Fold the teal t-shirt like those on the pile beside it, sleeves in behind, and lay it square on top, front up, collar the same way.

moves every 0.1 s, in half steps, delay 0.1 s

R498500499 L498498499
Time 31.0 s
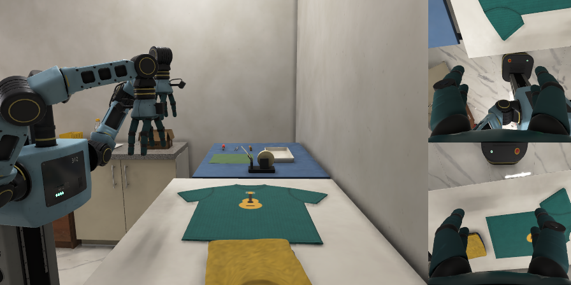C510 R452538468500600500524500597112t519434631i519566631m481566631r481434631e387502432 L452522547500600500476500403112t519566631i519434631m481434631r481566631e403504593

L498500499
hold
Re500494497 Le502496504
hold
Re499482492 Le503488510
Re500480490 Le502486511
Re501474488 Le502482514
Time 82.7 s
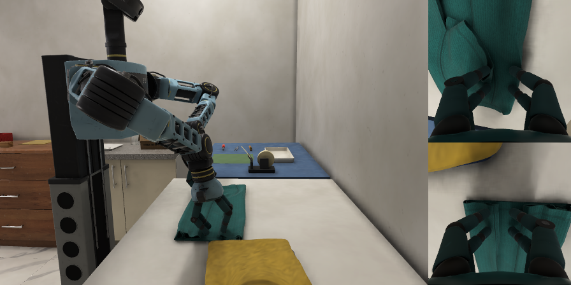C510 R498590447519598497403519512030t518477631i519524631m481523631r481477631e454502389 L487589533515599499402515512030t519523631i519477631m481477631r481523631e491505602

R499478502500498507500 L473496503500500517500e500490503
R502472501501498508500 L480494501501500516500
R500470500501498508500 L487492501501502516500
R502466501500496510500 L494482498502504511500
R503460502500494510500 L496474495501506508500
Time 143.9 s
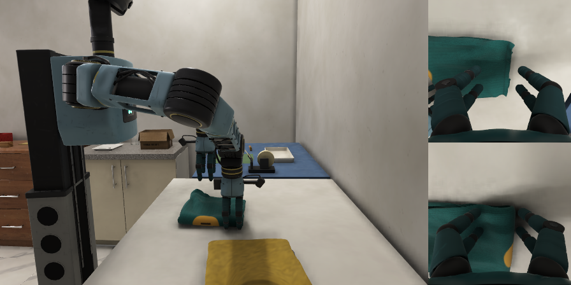C510 R512592465501600509488509401060t519462631i519538631m481538631r481462631e489503395 L491570509501600506511494599060t518538631i519462631m481462631r481538631e476508582

L472502422
L474502423
L474504423500502500500
Rr500500501 L476506419
L476510417
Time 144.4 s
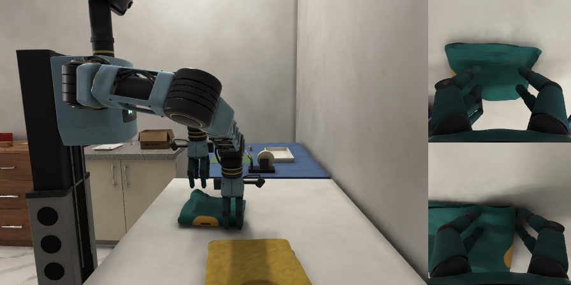C510 R512592465501600509488509401060t518462631i519538631m481538631r481462631e489503395 L486571492501600507512493599060t518538631i519462631m481462631r481538631e483512566

L476518412500500500500
L476524412e510514409
Rt501501500 L479532419501500498500
L481536430
L485542452
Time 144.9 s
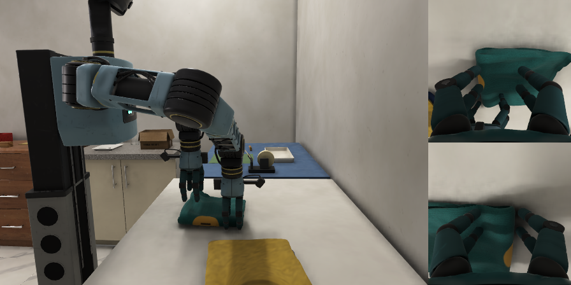C510 R512592465501600509488510401060t519462631i519538631m481538631r481462631e489503395 L482576474501600508512492599059t518538631i519462631m481462631r481538631e486515547

L491546471
Rr500501500 L495546487
L499540494
L498526499500500500500
Rt499501500r500501499
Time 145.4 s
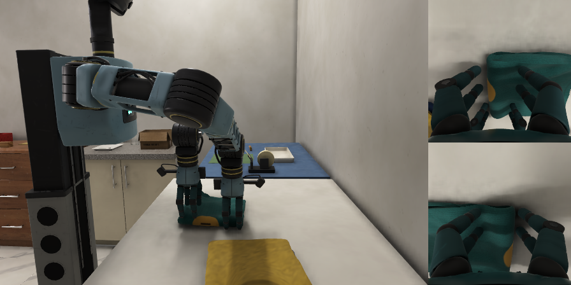C510 R512592465501600510488510401060t519462631i519538631m481538631r481462631e489503395 L480585468501600508512492599059t518538631i519462631m481462631r481538631e485519539

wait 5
Rr500501501 L498498503
Rt501500500
hold
hold
hold
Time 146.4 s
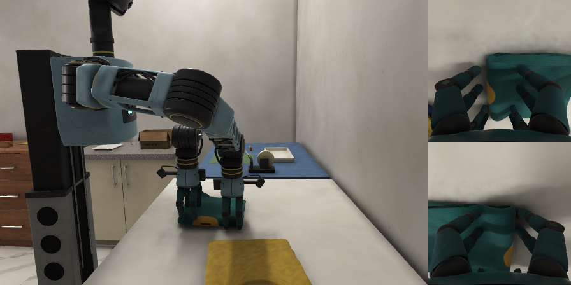C510 R512592465501600510488510401060t518462631i519538631m481538631r481462631e489503395 L480586469501600508512491599059t518538631i519462631m481462631r481538631e485520539

hold
hold
hold
Rt499500500
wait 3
L499508502
Rr500501500 L500514503
L500520503
Rt501500500 L500522503
L499522502
L499520502
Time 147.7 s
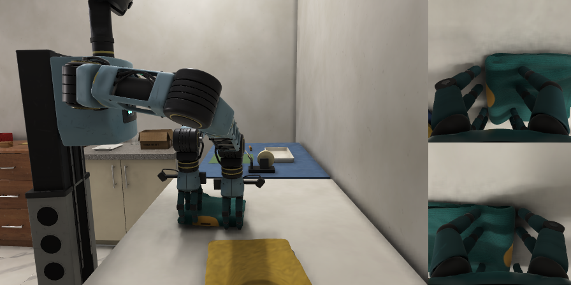C510 R512592465501600510488510401060t518462631i519538631m481538631r481462631e489503395 L481589469501600509512491599059t518538631i519462631m481462631r481538631e484521539

L499514502
hold
Rr500501499
hold
Lt500501500
Rt499500500
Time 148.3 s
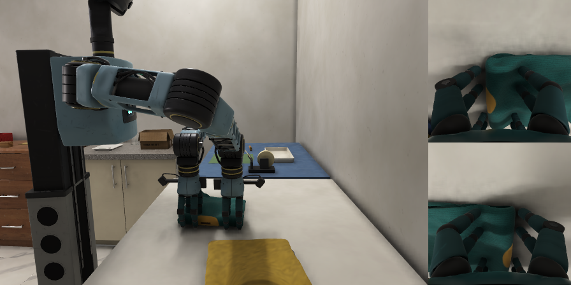C510 R512592465501600510488510401060t519462631i519538631m481538631r481462631e489503395 L481591469501600509512491599059t518538631i519462631m481462631r481538631e484522539

L499500502
R499502502 L499502502
R499504502r500500501 L499504502
L499506502
R497502500 L499506502t501500500
R497502500 L499506502
hold
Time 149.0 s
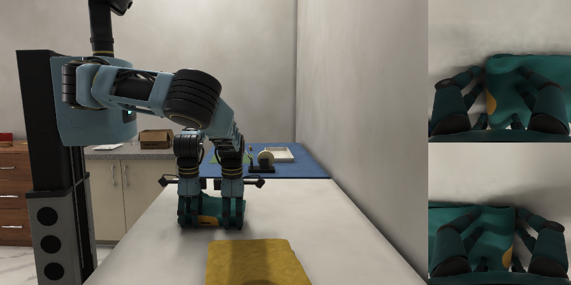C510 R512593465502600510488510401060t518462631i519538631m481538631r481462631e489503395 L481592469501600509512491599060t519538631i519462631m481462631r481538631e483523539

R499504502t501501500
hold
Rr500501500 L498504503
Lt499501500
R499504502
Rt500500501r500501501
hold
L499502502
hold
Rt499500500
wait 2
Rt500500499 Lr500501501
hold
Rt500505500i500495500m500495500r500505500 Lt500495500i500505500m500505500r500495500
L499504502
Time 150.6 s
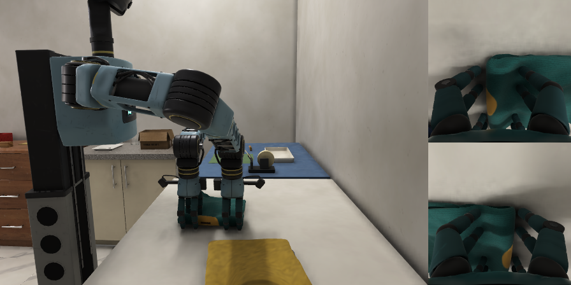C510 R512593465501599510488510401060t518462631i519538631m481538631r481462631e489504395 L481593469501600509512491599060t518538631i519462631m481462631r481538631e483523539

Rt500505500i500495500m500495500 Lt500495500i500505500m500505500
Rt500505500i500495500m500495500r500505500 Lt500495500i500505500m500505500r500495500
Rt500505500i500495500m500495500r500505500 Lt500495500i500505500m500505500r500495500
Rt500505500i500495500m500495500 Lt500495500i500505500m500505500r500495500
Rt500505500i500495500m500495500r500505500 Lt500495500i500505500m500506500r500495500
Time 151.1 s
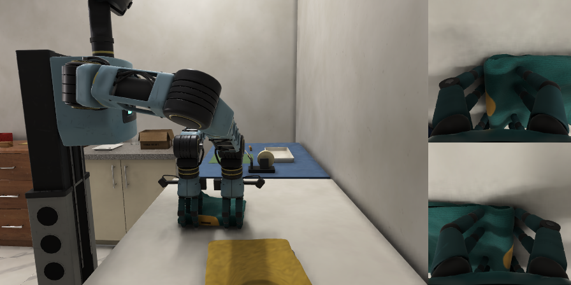C510 R512593466501599510488510401047t518468631i519531631m481531631r481464631e489504395 L481593469501600509512491599049t518534631i519469631m481469631r481535631e483523539

R498506499t500505500i500495500m500495500r500501500 Lt500495500i500505500m500506500r500495500
Rt500505500i500495500m500495500 Lt500495500i500505500m500506500r500495500
R498504499t500505500i500495500m500495500 L498506499497498500500t500501500i500505500m500506500r500501500
Rt500506500i500495500m500495500 Lt500501500i500505500m500506500r500501500
Ri500495500m500495500 L498504499i500505500m500506500
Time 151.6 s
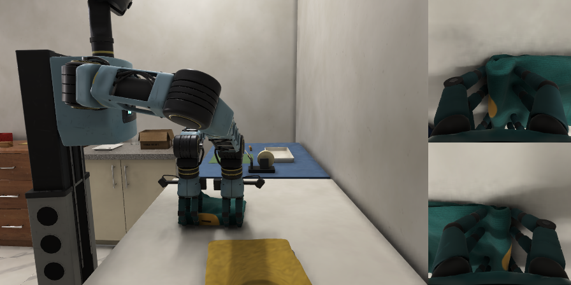C510 R512593466502599510489510401036t518472632i519524631m481524631r481465631e489504395 L481593469501600509511491599039t518532631i519476631m481477632r481532631e483523539

Rt500506499i500495500m500495500 Li500505500m500506500
Rt500501499i500495500m500495500 Li500505500m500506500
Ri500495500m500495500 Li500505500m500506499
Ri500494500m500495500 Li500505500m500506499
R498504499i500494500m500495500 Li500505500m500506500
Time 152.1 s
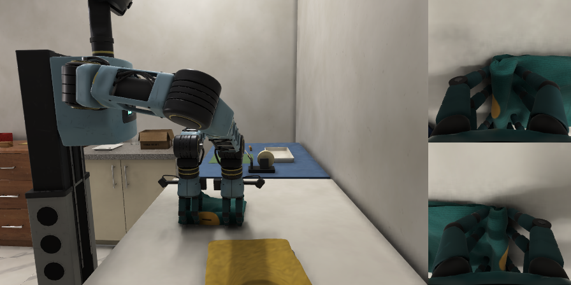C510 R512593465502599510488510401028t518474631i519518631m481517631r481465631e489504395 L481593469501600509511491599033t518533631i519483631m481485631r481533631e483523539

Rt501500500i500494500m500495500 Li500506500m500505500
Ri500494499m500495500r500500501 Li500506500m500505500
Ri500493499m500494499 Li500506499m500506499
Li500506499m500506499
Ri500495500m500495500 Lt501500500i500506499m500506499
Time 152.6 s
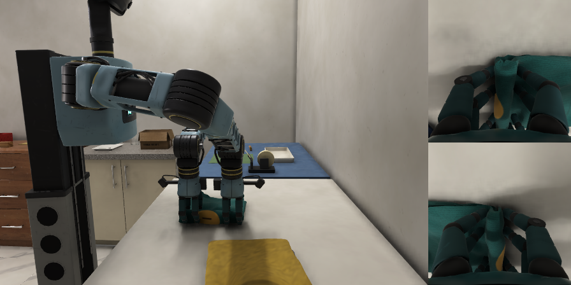C510 R512593465501599510488510401022t519473631i519512631m481512631r481464631e489504395 L481593469501600509511491599028t518533631i519489632m481491631r481534631e483523539

Rt499500500i500495500m500495500 Li500506500m500505500
Ri500495500m500495500 Li500505500m500505500
Ri500494500m500494500 L498504503i500505500m500505500r500499500
Ri500494500m500494500 Lm500503499
Ri500494499m500494499r500500499 Lt500490498i500514492m500514492r500484497
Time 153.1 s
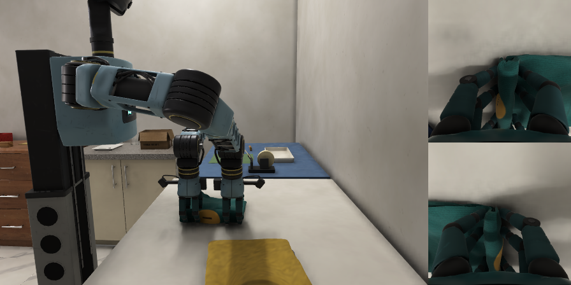C510 R512593465501599510488510401017t518472631i519505632m481506632r481464631e489504395 L481593469501600509511491599022t519534631i519496632m481497632r481534631e483523539

Rt500509498i500486493m500487493r500515498 Lt500478494i500527481m500528480r500467490
Rt500521493i500473480m500474481r500533491 Lt500469489i500535469m500536468r500455480
Rt500530487i500464468m500465469r500546481 Lt500472490i500531473m500532472r500459480
Rt500529488i500466470m500470473r500541481 Li500530474m500531473
Rm500471474r500538482
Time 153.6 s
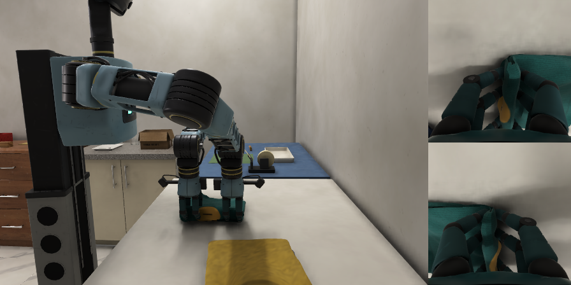C510 R512593466502599510489510401005t518477629i519498629m481495627r481474630e489504395 L481593469501600509511491599006t519527629i519505627m481506627r481526630e483523539

Lt499473490
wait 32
R500498500496500499500 L499498502
R499488502 L499488502497502500500
R499474504493500500500 L499474504494502501500
R500462507492502501500 L499462504
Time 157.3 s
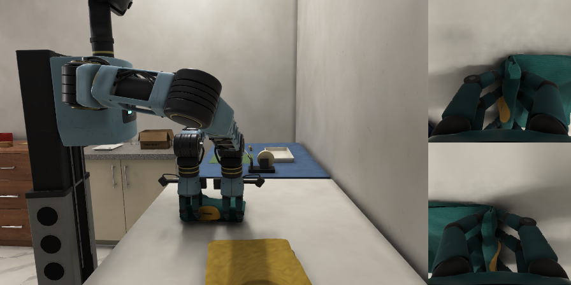C510 R512592466502600509489509401005t518477629i519498629m481495627r481474630e489503396 L481592469501600508512492599005t518526629i519505627m481506627r481526630e483523540

R500450510492502501500 L498450506493500500500
R500442510492500501500 L498444506493500500500
R499440509492500501500 L498440506492500501500
R500438507490500500500 L498440506492500501500
R498438506489500502500m500470474 L498438506492500501500
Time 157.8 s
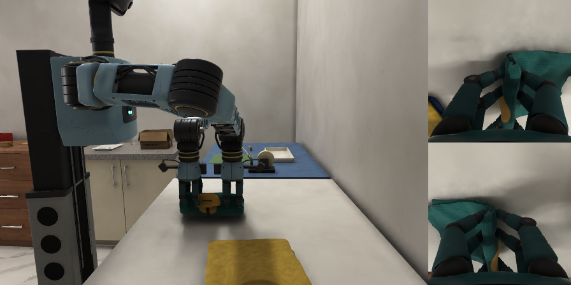C510 R512581467501600503488503401005t518477629i519498629m481495627r481474630e491498397 L481581470500600503512497599005t518526629i519505627m481506627r481526630e485519544

R498438506489500502500 L498438506492500501500
R498438506489500502500r500537482 L498440506492500501500
R498440506489500502500m500470473 L498440503490500500500i500530473
R498438506490500503500 L498440503490502500500
R499440504492500501500i500465469e505466518 L498440503492502501500
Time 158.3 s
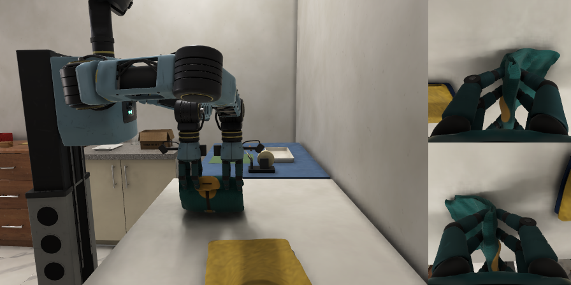C510 R512568468500600496488496401005t518477629i519498629m481496627r481474630e492492399 L481568471500600496512504599005t518526629i519505627m481506628r481526630e486515549

R498438503490500500500 L499440504492500501500
R498438503490500500500 L498440503492500501500
R498440503489500502500 L499440502489500502500
R499440502489500502500 L497440500489500502500m500531472
R500440497489500502500 L497440498489500502500
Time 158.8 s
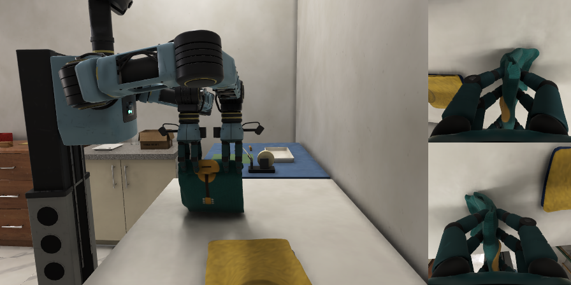C510 R512555468499599489488489401005t518478629i519499630m481496627r481474630e492485402 L481555471499599489512511599005t518526629i519505627m481506628r481526630e487511552

R497440493489500502500 L497442493490500500500
R495440489489500502500 L495442489490500500500
R495442487489500502500r500537482 L496442485489500502500r500459479e506476499
R495442482487500501500 L495442482489500502500
R495442482487502501500 L495442482489500502500
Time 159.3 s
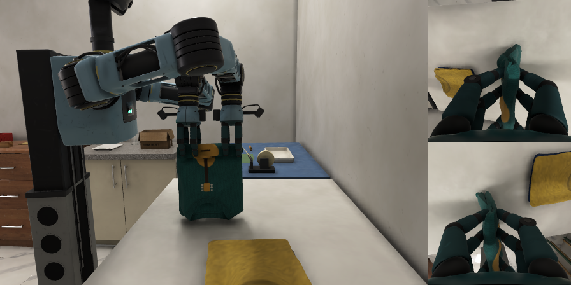C510 R512542466498598481489481402005t518478629i519499630m481496628r481475630e492479404 L481542469498598482512519598005t518526629i519505627m481505628r481526630e488507553

R497444480489502502500m500469472 L497444480490500500500
R495450482489500502500r500537482 L495450482490500500500i500531472
R497460483492500501500i500464468 L494460484492500501500t500473490
R496470488 L496470488
R497482493 L497482493
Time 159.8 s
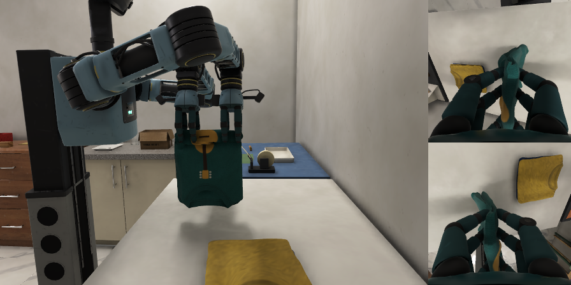C510 R511532462497597475488475404005t518478629i519499630m481496628r481475630e490474403 L480532465497597475512525596005t518525629i519504628m481505628r481526630e489503551

R497492498497500500500 L497492498497500500500
hold
hold
hold
Lm500532471
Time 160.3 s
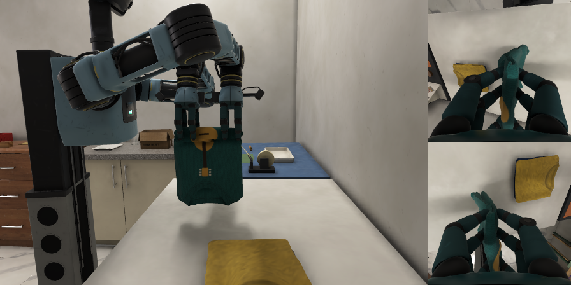C510 R511530461497596474488473404005t518478629i519499630m481496628r481475630e490473403 L480530464497596474511526596005t518525629i519504628m481505628r481526630e489502550

hold
hold
hold
hold
hold
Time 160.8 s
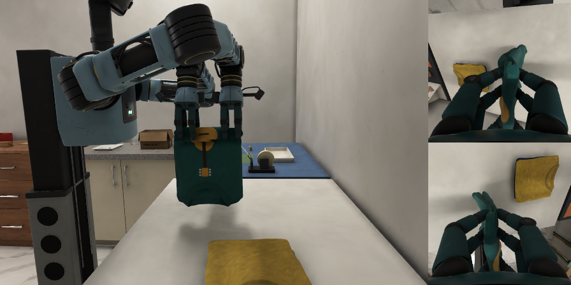C510 R511530461497596474488473404005t518478629i519499630m481496628r481475630e490473403 L480530464496596474511526596005t518525629i519504628m481505628r481526630e489502550

hold
hold
R499498494497500500500 L500498493498500499500
R502496487497498500500 L502498484
R505496476496498499500 L504496473496498499500
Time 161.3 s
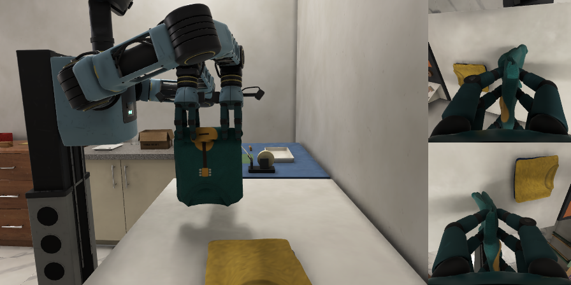C510 R511530461497596473489473404005t518478629i519499630m481496628r481475630e490473403 L480530464497596474511527596005t518525629i519504628m481505628r481526630e489502550

R506496467496496499500e492492484 L505496465496496499500
R508496461493494500500 L508496454493494500500
R509494455493494500500 L509496450493494500500i500532471
R509494453493494500500 L508496447493494500500
R509494453493494500500e484490474 L508494447493492500500
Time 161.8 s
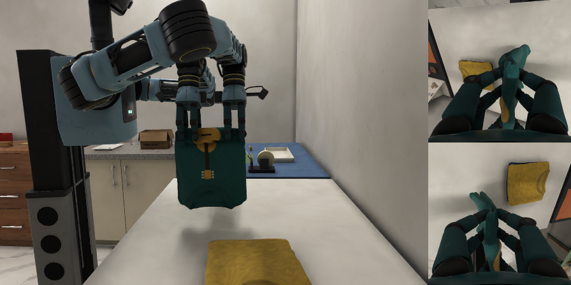C510 R513530454498595470492470405005t518478629i519499630m481496628r481475630e488472399 L482530456497596471509529595005t518525629i519504628m481505628r481526630e489502544

R509494453493494500500e482482477 L509494445491492499500
R511494454493494500500e482482480 L510494448491494499500
R509494455492494501500 L510494448491494499500
R509494455492492501500 L510494448491494499500
R511494454493492500500 L511494446493492500500
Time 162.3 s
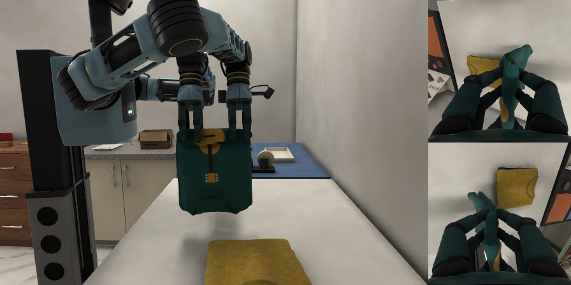C510 R516529443499594465496465406005t518478629i519500630m481497628r481475630e484470394 L485529443499594466504534594005t518525629i519504628m481505628r481525630e489500535

R509494453493492500500 L509494445493492500500
R508494454493494500500e482490480 L508494447491492499500
R508494454491494499500m500468471e482482485 L508494447491494499500
R509492455491494499500e482484485 L510494448491494499500i500533471
R509492455493492500500 L510494448491494499500
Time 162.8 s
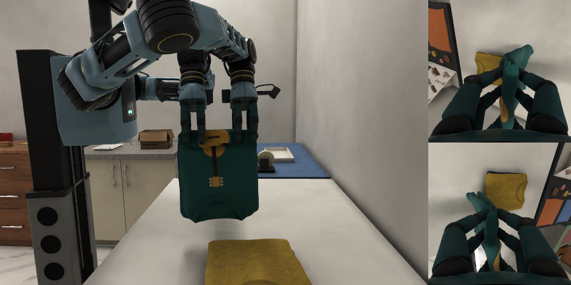C510 R518528432501592461501461408005t518479629i519500630m481497628r481475630e480469389 L487528431501592461499539592005t518525629i519504628m481505629r481525630e487499526

R511494454492492501500 L510494448491492499500m500532470
R511494454492494501500 L508494447491492499500i500533470
R508494457493494500500i500463467 L507494451493494500500
R507494463493494500500 L507494456493494500500
R505496469 L505496465e488488475
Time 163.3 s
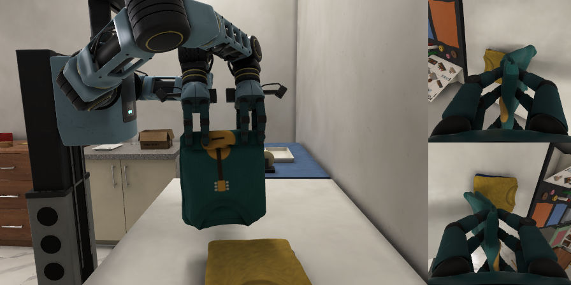C510 R521527423502590457505457410005t518479629i519500631m481497628r481475630e477469384 L490527420503590457495543590005t518525629i519504629m481505629r481525630e484498518

R503496478496496499500 L504496473494496498500e493486483
Le497490490
hold
R497498500 L497498500
hold
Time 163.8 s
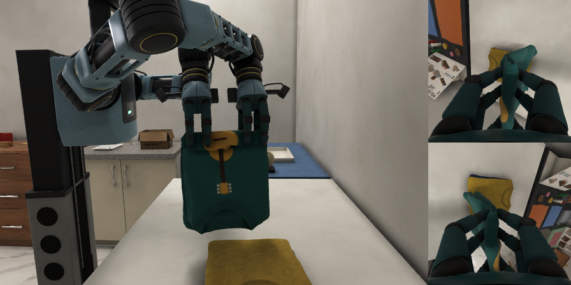C510 R522526418504589455507454411005t518479629i519500631m481497628r481475630e475470382 L491526415504589455493545589005t518525629i519504629m481505629r481525630e483496514

hold
R499498502
hold
hold
hold
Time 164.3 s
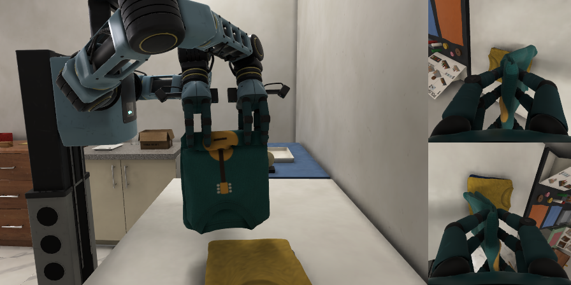C510 R522526418504589455507454411005t518479629i519500631m481497628r481475630e475470382 L491526415504589454493546589005t518525629i519504629m481505629r481525630e483496514

L495498504
hold
hold
hold
hold
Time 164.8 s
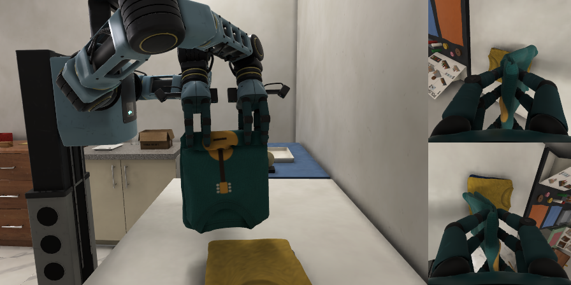C510 R522526418504589455507454411005t518479629i519500631m481497628r481475630e475470382 L491526415504589454493546589005t518525629i519504629m481505629r481525630e483496514

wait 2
B501499499
B503492497
B508481494
B513468490
L502504490 B517458487
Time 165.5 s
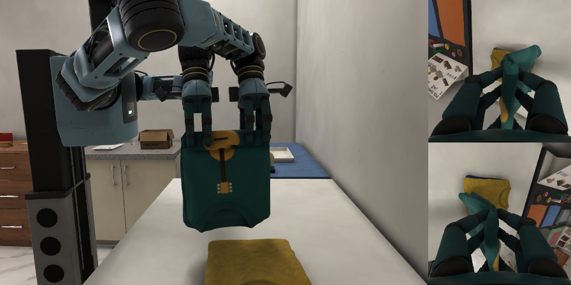C510 R523526413503589454506454412005t518479629i519500631m481497628r481475630e476470378 L492526410504589454495546588005t518525629i519504629m481505629r481525630e485496510

B520451485
Rt500526489 B521448483
B521447483
Rr500537482 B520450484
B518455486
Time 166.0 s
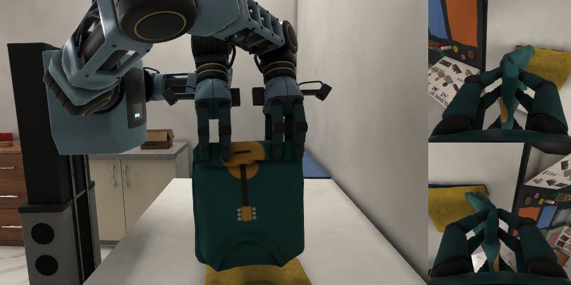C510 R531527378500589455501455411005t519479629i519500631m481497628r481475630e481470349 L500527377501589454500546589005t518525629i519504629m481505629r481525630e498496480

B515464488
B510475492
B505487496
hold
hold
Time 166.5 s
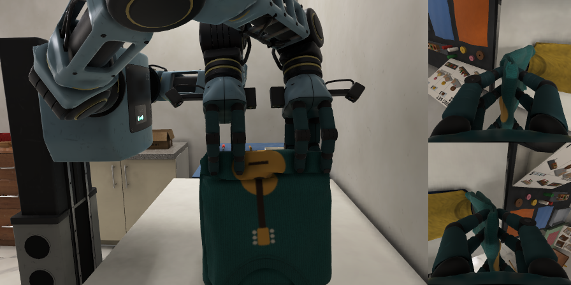C510 R535527360499589455498455411005t518479629i519500631m481497629r481475630e484470330 L503527360499589455502545589005t518525629i519504629m481505629r481525630e506496461

hold
hold
hold
hold
hold
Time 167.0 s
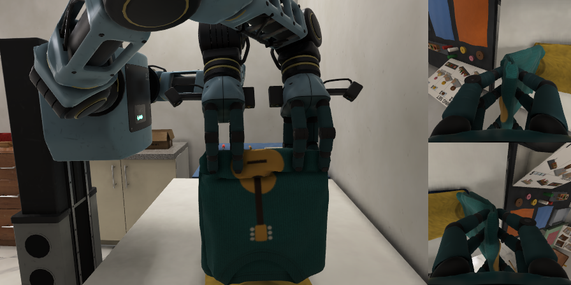C510 R534527360499589455498455411005t518479629i519500631m481497629r481475630e484470330 L503527360499589454502546589005t518525629i519504629m481505629r481525630e505496460

hold
hold
hold
hold
hold
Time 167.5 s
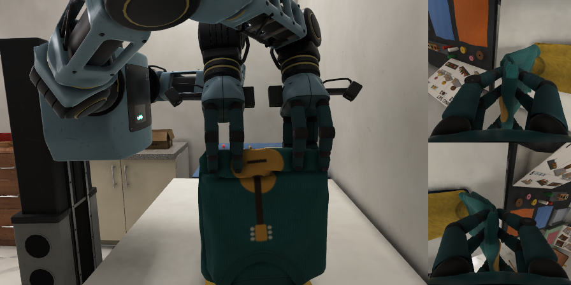C510 R534526361499589454498454411005t518479629i519500631m481497629r481475630e484470330 L503526361500589454502546589005t518525629i519504629m481505629r481525630e505496460

hold
hold
hold
hold
hold
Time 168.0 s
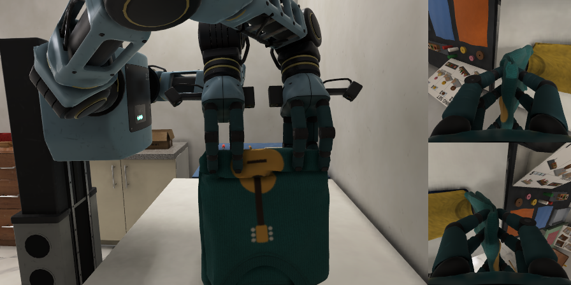C510 R534526361499589454498454411005t518479629i519500631m481497629r481475630e484470330 L503526361500589454502546589005t518525629i519504629m481505629r481525630e505496460

hold
hold
hold
hold
hold
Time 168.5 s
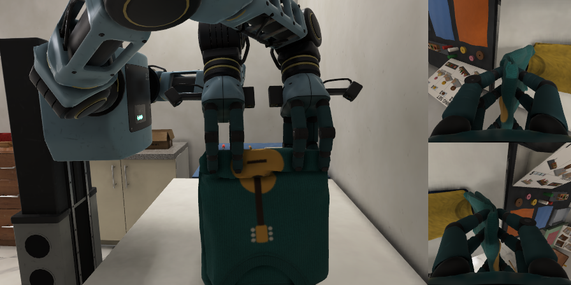C510 R534526361499589454498454411005t518479629i519500631m481497629r481475630e484470330 L503526361500589454502546589005t518525629i519504629m481505629r481525630e505496460

hold
hold
hold
hold
hold
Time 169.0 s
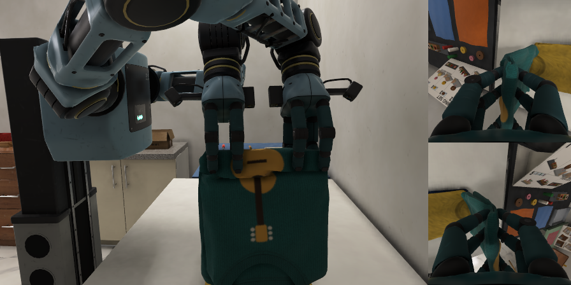C510 R534526361499589454498454411005t518479629i519500631m481497629r481475630e484470330 L503526361500589454502546589005t518525629i519504629m481505629r481525630e505496460

hold
hold
hold
hold
hold
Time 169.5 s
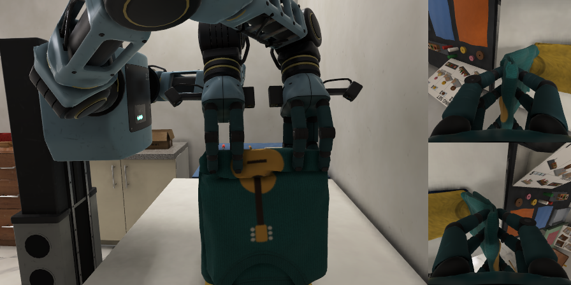C510 R534526361499589454498454411005t518479629i519500631m481497629r481475630e484470330 L503526361499589454502546589005t518525629i519504629m481505629r481525630e505496460

hold
hold
hold
hold
hold
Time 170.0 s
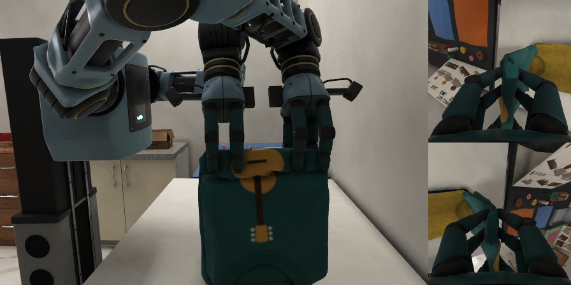C510 R534526361499589454498454411005t518479629i519500631m481497629r481475630e484470330 L503526361500589454502546589005t518525629i519504629m481505629r481525630e505496460

hold
R498504496497500500500 L497504498497500500500
R497508493496500499500 L497508493494500501500
R496516488493500500500 L498516489492500501500
R498520486488500499500 L498520486488500499500
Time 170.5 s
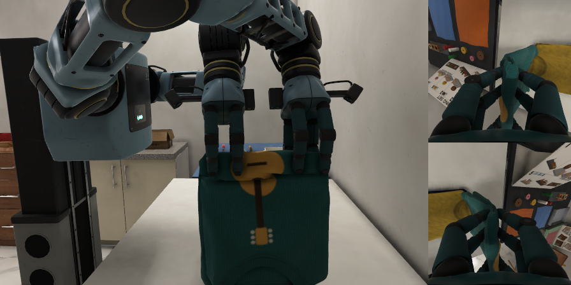C510 R534527360499588453498453412005t518479629i519500631m481497629r481475630e484470329 L503527360499588453502547588005t518525629i519504629m481505629r481525630e505497460

R498526486486500500500 L499526487486498500500
R499530492484500501500 L500530490486498500500
R498534499486500500500 L500532497487498501500
R498536506488500499500m500467470 L498534506489500502500
R498536513 L497536515492500501500
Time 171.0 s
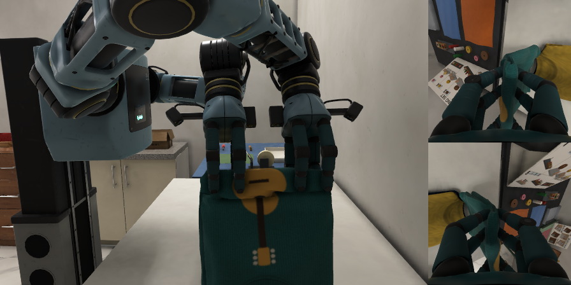C510 R534534357499583445498445417005t518479629i519500631m481497629r481476630e486472331 L503534357500584445501555584005t518525629i519504629m481504629r481525630e506502462

R498534520496498499500i500462466 L497536522e513518531
R498530528 L498530528496500499500e513518531
R498524530497500500500 L500524532e513514534
R497518535 L499518536
R498514538 L498516538
